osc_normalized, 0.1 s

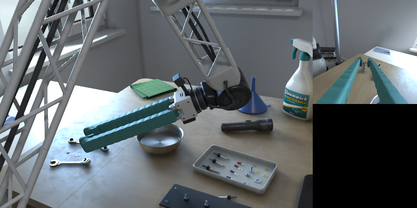R 345 408 91, -90 29 -34, 30 95 1, 29. Camera 335 -423 569, 22 88 -43, 96 -27 -6

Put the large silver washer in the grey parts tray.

[-0.041, 0.019, -0.068, 0.001, 0.023, 0.003, 0.70]
